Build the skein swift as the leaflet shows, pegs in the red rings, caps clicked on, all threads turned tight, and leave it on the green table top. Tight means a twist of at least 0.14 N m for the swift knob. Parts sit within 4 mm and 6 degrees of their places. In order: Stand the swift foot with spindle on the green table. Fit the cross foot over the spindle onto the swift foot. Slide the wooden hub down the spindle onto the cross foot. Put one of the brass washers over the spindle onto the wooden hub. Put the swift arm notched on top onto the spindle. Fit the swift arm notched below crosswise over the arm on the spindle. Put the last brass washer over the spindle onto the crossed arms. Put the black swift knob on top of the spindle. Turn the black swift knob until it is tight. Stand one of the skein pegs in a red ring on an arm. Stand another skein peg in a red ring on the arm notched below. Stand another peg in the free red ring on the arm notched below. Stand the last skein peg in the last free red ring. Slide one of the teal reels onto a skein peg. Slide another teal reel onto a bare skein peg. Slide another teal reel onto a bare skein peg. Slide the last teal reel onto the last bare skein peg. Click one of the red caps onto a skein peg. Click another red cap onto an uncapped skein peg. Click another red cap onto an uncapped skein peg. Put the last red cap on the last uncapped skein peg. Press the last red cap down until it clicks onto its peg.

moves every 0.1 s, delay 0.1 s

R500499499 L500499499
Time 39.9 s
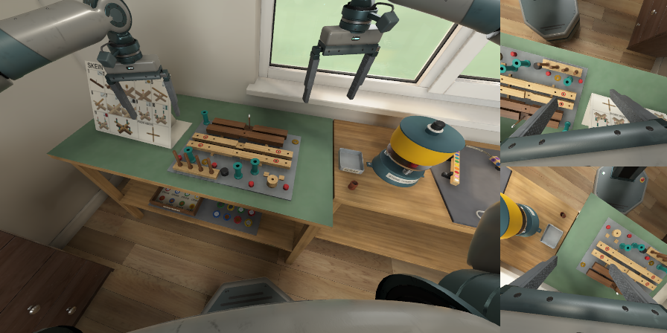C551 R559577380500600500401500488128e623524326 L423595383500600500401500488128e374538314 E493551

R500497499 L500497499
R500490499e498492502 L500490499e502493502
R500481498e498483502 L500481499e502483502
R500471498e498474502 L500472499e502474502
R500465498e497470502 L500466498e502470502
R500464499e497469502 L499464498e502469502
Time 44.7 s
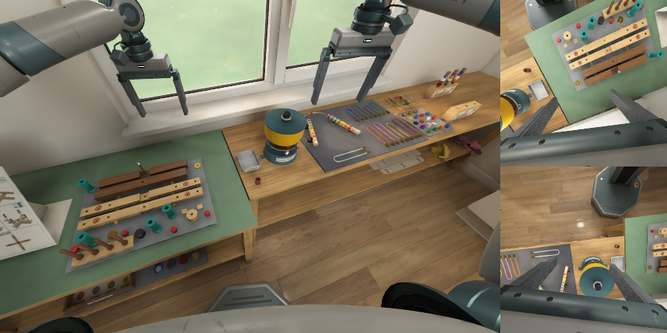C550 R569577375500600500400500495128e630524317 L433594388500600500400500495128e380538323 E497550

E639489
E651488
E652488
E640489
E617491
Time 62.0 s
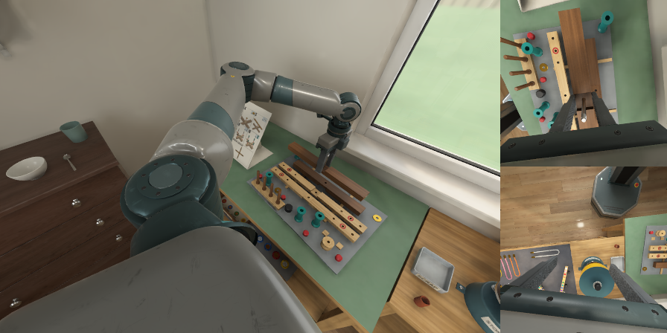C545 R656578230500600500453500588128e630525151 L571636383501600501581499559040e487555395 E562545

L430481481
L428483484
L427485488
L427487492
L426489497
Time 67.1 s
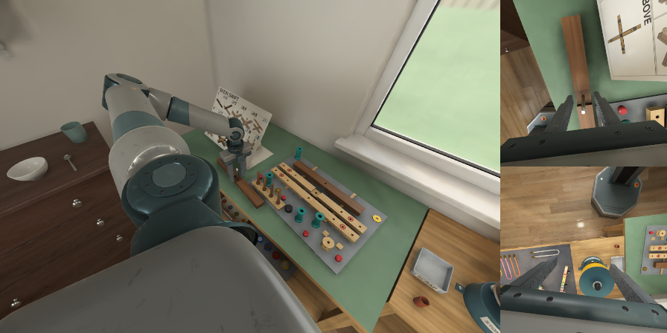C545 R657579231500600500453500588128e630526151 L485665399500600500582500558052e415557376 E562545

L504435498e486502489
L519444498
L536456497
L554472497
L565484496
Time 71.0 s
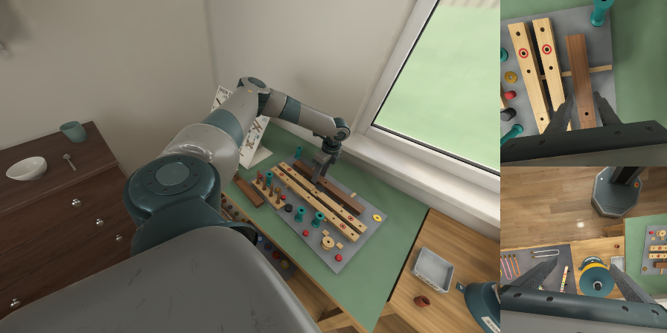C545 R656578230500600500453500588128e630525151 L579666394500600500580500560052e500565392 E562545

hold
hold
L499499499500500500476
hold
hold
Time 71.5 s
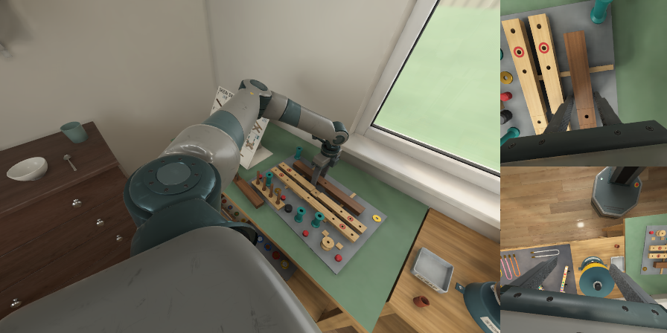C545 R656579230500600500453500588128e630525151 L579668394500600500580500560047e501567392 E562545

hold
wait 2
L499489500
L497478500
L489462499500495500500
L476452499500490500500
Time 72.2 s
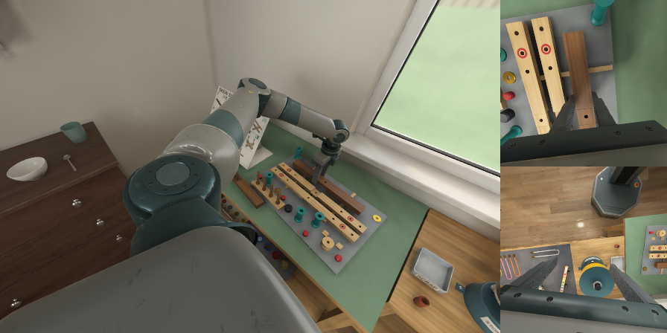C545 R656579230500600500453500588128e629525150 L578665394500600500580500560040e500566392 E562545

L460449499500483500500e457476509
L449452499500478500500e447478508
L441458498499475500500e441481506
L439464498499474500500e438486503
L438469498499474500500e437490500
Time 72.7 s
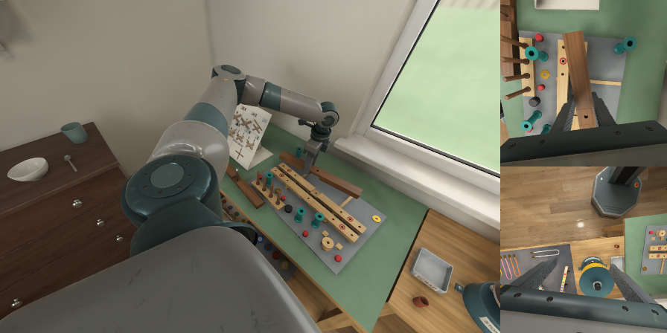C545 R656579230500600500453500588128e630526150 L562647394500600501562499579040e482557395 E562545

L438472498499474500500e438494496
L438474498499474500500e438496493
L438477498499474500500e439498490
L438479498499473500500
L438481498500473500500
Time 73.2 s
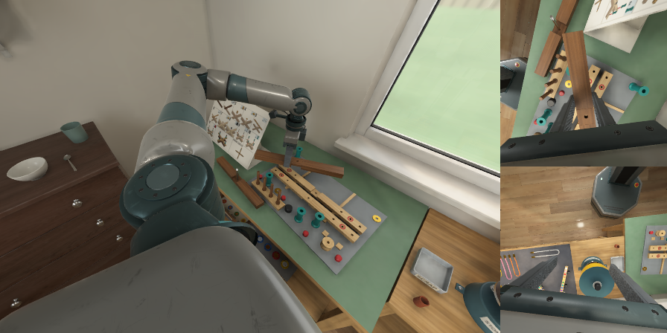C545 R657579231500600500453500588128e630526151 L537637394500600500529500596040e455554393 E562545

L438484498500474501500
L438486498500474501500
L439489498499474501500
L439491498499474500500e444507471
L439495498500474500500e444509469
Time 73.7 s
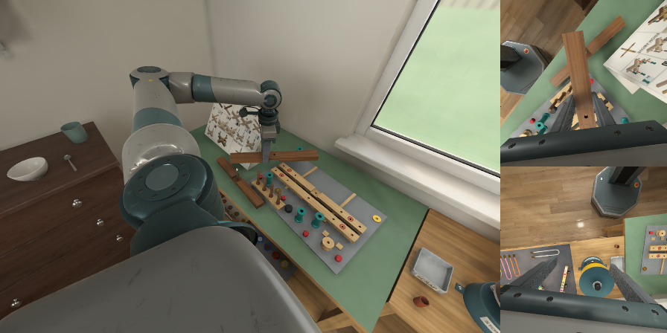C545 R657579231500600500453500588128e630526151 L513631394500600500492500600040e431555386 E562545

L439499498500474500500e447510467
L438506497500474500500e449510464
L440514498500474500500
L444528498500476500500
L452539498500480500500
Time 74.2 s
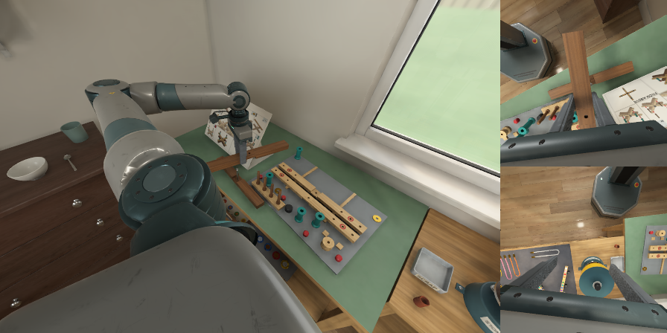C545 R657579231500600500453500588128e630526151 L488634394500600500456500590040e408559372 E562545

L466541498500486500500e483502483
L480536498e492502492
L492522499e500503499
L497511499501499500500
L499502499
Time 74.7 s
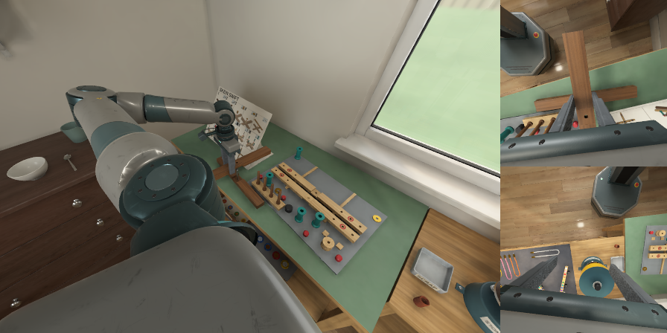C545 R657579231500600500453500588128e631526151 L477648393500600499443500582040e400560364 E562545

hold
hold
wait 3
L501498499
hold
hold
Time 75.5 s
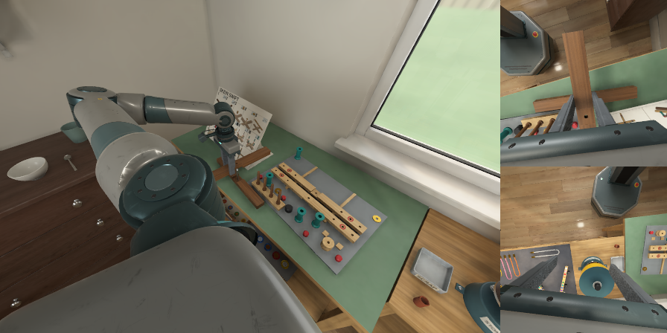C545 R657579231500600500453500588128e631526151 L477649393500600500443500582040e400560364 E562545

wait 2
L500500498
L500502498
L500505498
L500505498
L500506498
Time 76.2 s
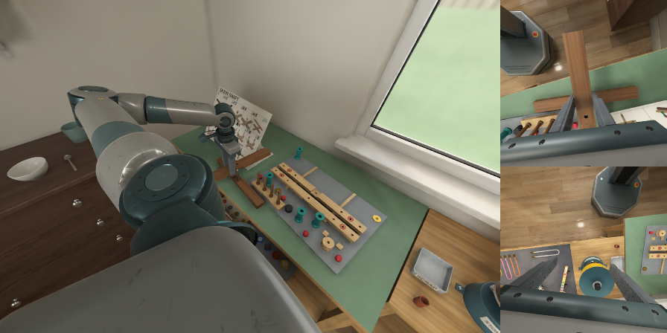C545 R657579231500600500453500588128e631526151 L477650393500600500443500582040e401560365 E562545

L500505498
L499506498
L499506499
L500506499
L500505499
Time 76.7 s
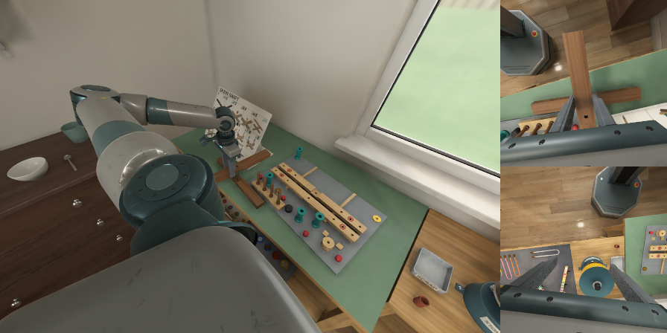C545 R657579231500600500453500588128e631526151 L477653393500600500443500582040e401560365 E562545

L500505499
L499506499
L500506499
L500506499
L500504499
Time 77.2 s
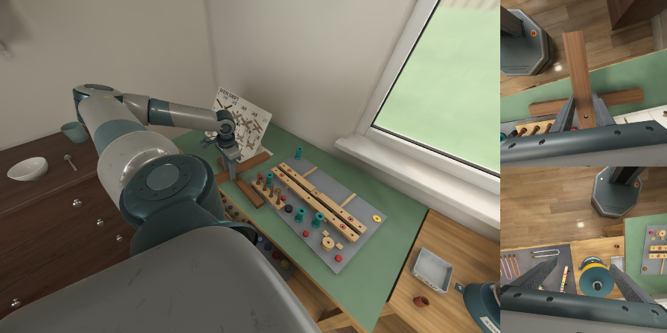C545 R657579231500600500453500588128e630526151 L477656393500600500443500582040e402559366 E562545

hold
hold
hold
L500500500
L500498500
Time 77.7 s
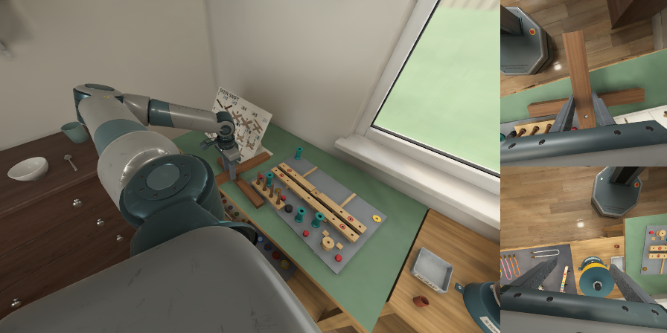C545 R657579231500600500453500588128e631526151 L478657393500600501443500582040e402559367 E562545

L499498500
L498498499
L499498497
hold
L501498497
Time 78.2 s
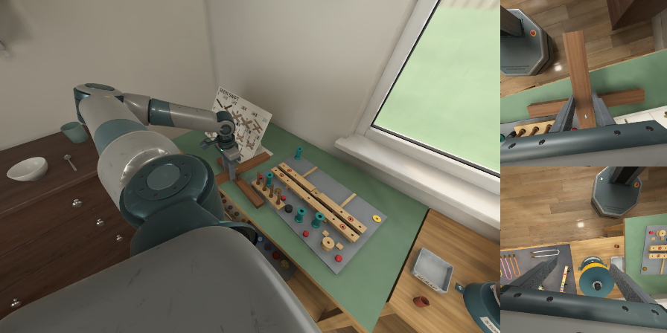C545 R657579231500600500453500588128e630526151 L477657393500600500443500582040e402559366 E562545

L502498499
L502499500
L500499501
L498499500e500505499
L497498499e499505498
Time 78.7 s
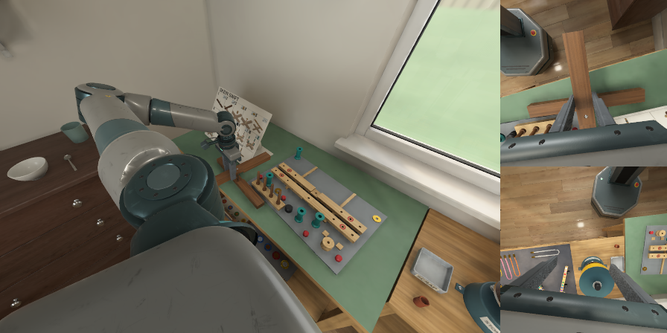C545 R657579231500600500453500588128e630526151 L478657393500600500443500582040e403559367 E562545

L498498498e500504499
L499499496
L501499497
L502499498
L501499499
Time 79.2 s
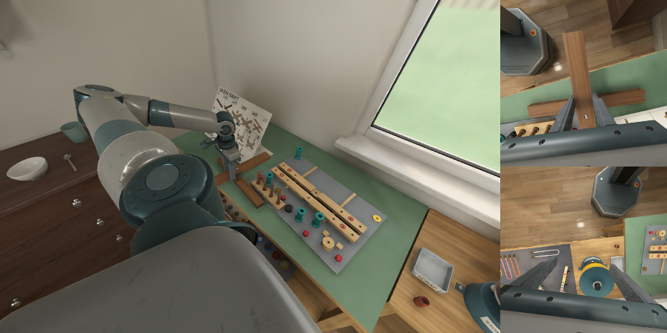C545 R657579231500600500453500588128e631526151 L477657393500600500443500582040e402560366 E562545

L500499500
hold
L499499499
hold
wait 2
L499507499
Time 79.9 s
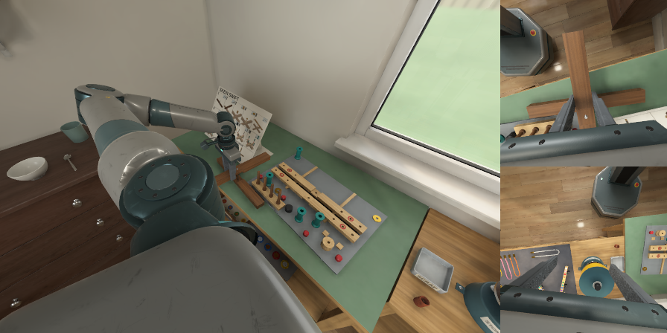C545 R657578231500600500453500588128e630526151 L478657393500600500443500582040e402560366 E562545

L499517499
L500527499
L500532499
L500528500
L499520499
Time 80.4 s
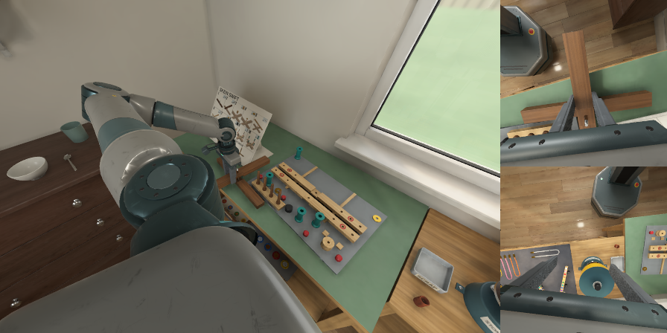C545 R657578231500600500453500588128e631526151 L478665393500600500443500582040e405559369 E562545

hold
hold
L499501499
hold
hold
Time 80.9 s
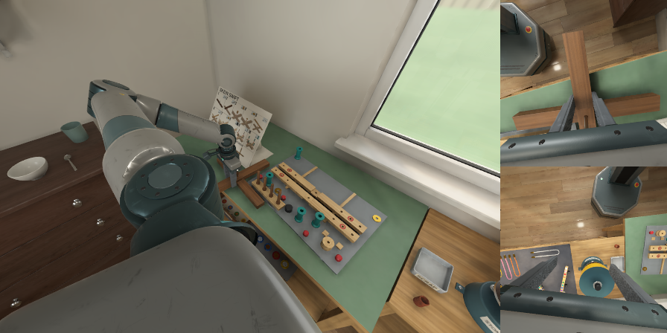C545 R657579231500600500453500588128e630526151 L477670393500600501443499582040e407559371 E562545

L500499500
L500498500
L499497500
L498498499e498503498
L499498498
L500498496
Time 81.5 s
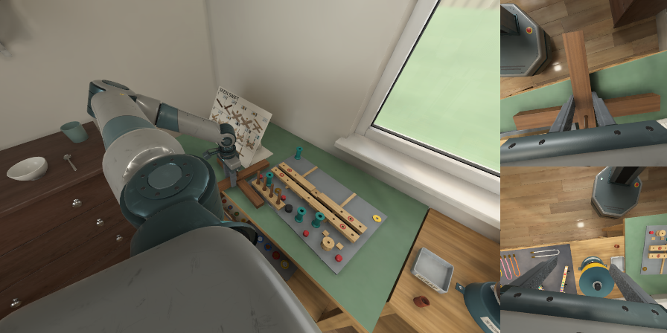C545 R657579231500600500453500588128e630526151 L477670393500600500443500582040e407559371 E562545

L501498497
L502498499
L501499501
hold
L498499500
